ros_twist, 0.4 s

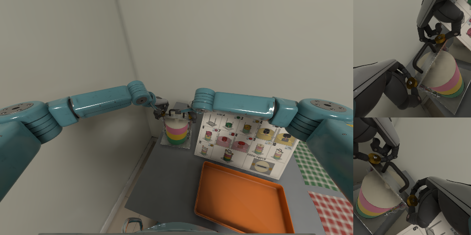R 548 -76 194, 0 0 -100, 100 -2 0, 10, tips 10 30 108, 24 65 108, 6 45 72. L 575 76 190, 0 1 -100, -87 49 0, 13, tips 17 -27 106, 17 -66 108, 6 -45 63. Base. Head 0 46. Camera 133 0 630, 69 0 -72, 0 -100 0

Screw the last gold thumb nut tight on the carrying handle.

right_twist: {linear: {x: 0.000, y: 0.000, z: 0.000}, angular: {x: 0.00, y: 0.00, z: 0.00}}
right_gripper: {position: 0.012}
right_thumb: {thumb_x: 0.006, thumb_y: -0.015, thumb_z: 0.004}
right_index: {index_x: -0.007, index_y: 0.016, index_z: 0.005}
right_middle: {middle_x: 0.000, middle_y: 0.000, middle_z: 0.000}
left_twist: {linear: {x: 0.000, y: 0.000, z: 0.000}, angular: {x: 0.00, y: 0.00, z: 0.00}}
left_gripper: {position: 0.000}
left_thumb: {thumb_x: 0.000, thumb_y: 0.000, thumb_z: 0.000}
left_index: {index_x: 0.000, index_y: 0.000, index_z: 0.000}
left_middle: {middle_x: 0.000, middle_y: 0.000, middle_z: 0.000}
cmd_vel: {linear: {x: 0.000, y: 0.000}, angular: {z: 0.000}}
head: {pan: 0.00, tilt: 0.00}
